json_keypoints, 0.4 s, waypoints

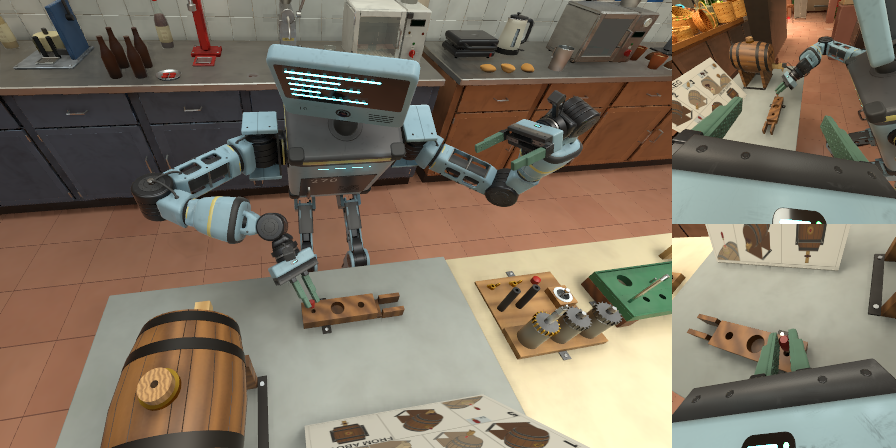R 561 -147 94, 70 38 -61, 47 -88 -1, 15. L 419 304 401, 19 -93 -32, -96 -11 -25, 110. Base. Camera 959 -190 793, -67 15 -72, 17 98 5
{"right": {"points": [476.5, -192.8, 166.3, 552.4, -132.2, 93.8, 568.7, -162.7, 93.5]}, "left": {"points": [396.2, 415.0, 438.8, 357.0, 296.2, 384.1, 481.8, 310.9, 417.2]}, "base": [0.0, 0.0, 0.000]}

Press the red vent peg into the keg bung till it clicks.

{"right": {"points": [502.8, -215.0, 309.9, 591.8, -179.2, 237.1, 597.3, -199.0, 237.0]}, "left": {"points": [396.4, 415.3, 438.6, 357.1, 296.5, 384.0, 482.0, 311.2, 417.1]}, "base": [0.0, 0.1, 0.000]}
